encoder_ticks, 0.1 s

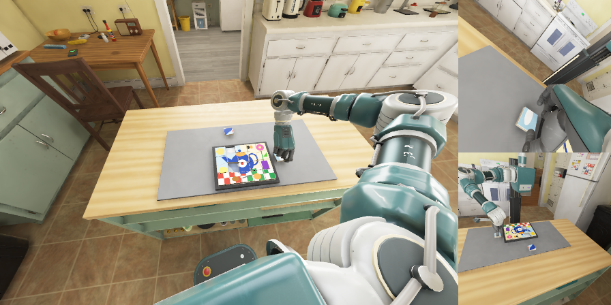R joints 90 64 -113 86 -68 99 31, 405 -368 40, 0 1 -100, -98 21 0, 32, tips 15 15 108, 16 79 109, 6 44 74, -10 40 66, -21 39 60. Torso joints 656. Base. Camera 122 -29 578, 55 -19 -81, -33 -94 0
3074,2777,766,3025,1271,3173,2401,32,15,15,108,16,79,109,6,44,74,-10,40,66,-21,39,60,656,0,0,2048

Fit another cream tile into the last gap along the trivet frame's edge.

3069,2775,765,3022,1270,3169,2399,32,15,15,108,16,80,109,6,44,73,-10,40,66,-21,39,60,656,0,0,2048
